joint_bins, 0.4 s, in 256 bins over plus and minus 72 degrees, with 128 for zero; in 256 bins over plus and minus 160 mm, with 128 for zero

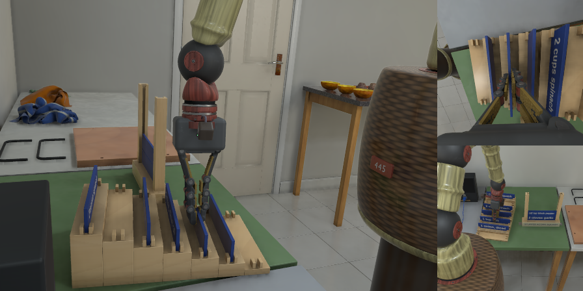R joints 10 41 34 90 23 18 61, 553 -62 876, 1 12 -99, 100 -8 0, 5. Torso joints 420. Camera 732 587 1207, -30 -91 -28, -95 29 7

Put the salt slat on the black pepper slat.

128 122 126 133 125 131 131 0 128
